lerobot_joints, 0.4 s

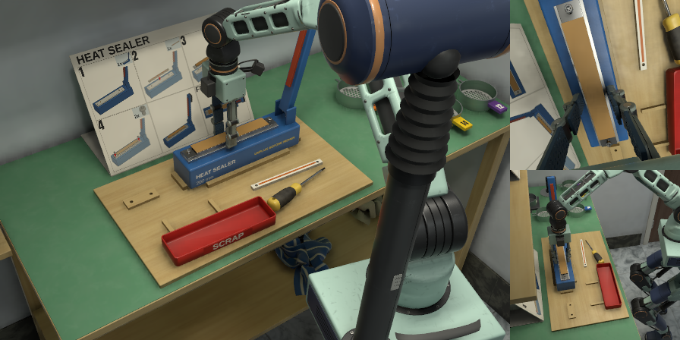R joints 3 47 34 78 -28 63 110, 589 175 859, 0 0 -100, -97 -26 0, 44. Torso joints 274. Camera -561 508 1806, 70 -25 -66, -32 -95 2
{"j1.pos": 3.3, "j2.pos": 47.2, "j3.pos": 34.0, "j4.pos": 78.3, "j5.pos": -27.5, "j6.pos": 62.9, "j7.pos": 109.8, "grip.pos": 32, "t1.pos": 273.9}

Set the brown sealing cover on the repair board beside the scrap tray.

{"j1.pos": 3.2, "j2.pos": 47.3, "j3.pos": 34.0, "j4.pos": 78.3, "j5.pos": -27.5, "j6.pos": 62.9, "j7.pos": 109.8, "grip.pos": 4, "t1.pos": 274.0}
